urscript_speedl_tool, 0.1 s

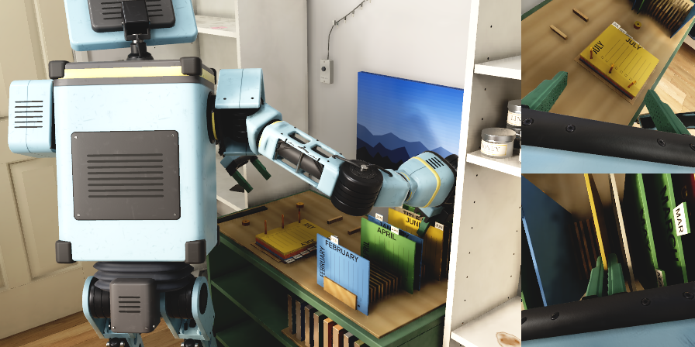R 407 686 1383, -23 91 34, 83 0 56, 3. L -34 640 1678, 63 70 -35, -48 -1 -88, 110. Base. Camera 817, -1 34 94, 100 4 0

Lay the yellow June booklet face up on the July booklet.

speedl(in_tool([0.142, 0.005, 0.065, 0.00, 0.00, 0.00]), a=5) # right
rq_move(254) # right
speedl(in_tool([0.000, 0.000, 0.000, 0.00, 0.00, 0.00]), a=5) # left
rq_move(0) # left
set_base([0.000, 0.000, 0.00])
